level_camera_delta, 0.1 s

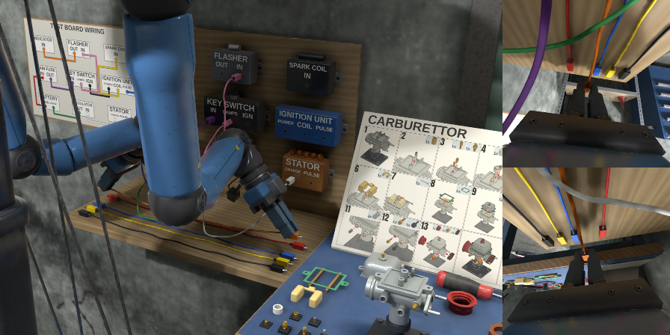R 96 614 1230, 57 77 -29, 45 0 89, 12. L -360 614 1475, -55 77 32, -50 0 -87, 12. Base. Camera 677, 1 36 93, 100 -2 0

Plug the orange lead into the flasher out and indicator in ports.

R480481468500485500488 L482481467500514500488 B500500500
